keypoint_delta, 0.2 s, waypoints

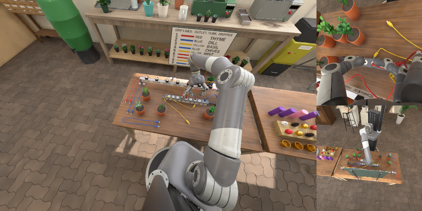R 325 718 493, 24 81 -53, -94 33 7, 21, tips 0 -23 158, 30 126 155, 0 21 160, -30 123 158. Base. Head 35 61. Camera 857, 0 87 49, 100 0 0

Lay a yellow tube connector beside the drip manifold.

R507477511524491507520505513t500500500i500498501m500500500r500504497 B500500501
